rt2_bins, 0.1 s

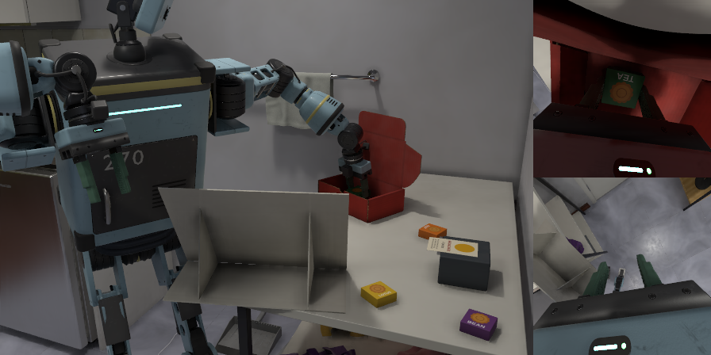R 370 -149 340, 32 10 -94, 32 -95 1, 51. L -5 754 33, -3 22 -97, 100 6 -1, 57. Base. Camera 1226 -331 641, -82 48 -32, 51 86 -3

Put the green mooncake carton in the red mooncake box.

0 128 128 128 128 128 128 137 128 129 125 128 128 128 92 128 128 128
